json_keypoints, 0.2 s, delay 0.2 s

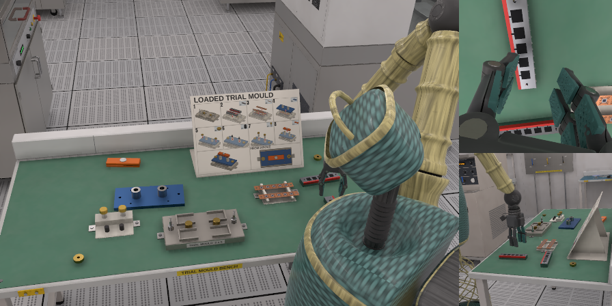R 420 -494 90, 1 0 -100, 82 57 1, 52. Base. Camera -223 731 1122, 56 -61 -56, -73 -69 3
{"arm": {"points": [419.8, -494.0, 210.5, 390.7, -514.3, 90.3, 450.1, -473.2, 90.7]}, "base": [0.0, 0.0, 0.000]}

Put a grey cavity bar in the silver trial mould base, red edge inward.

{"arm": {"points": [379.4, -491.8, 168.3, 359.2, -521.3, 48.2, 399.7, -461.5, 48.4]}}
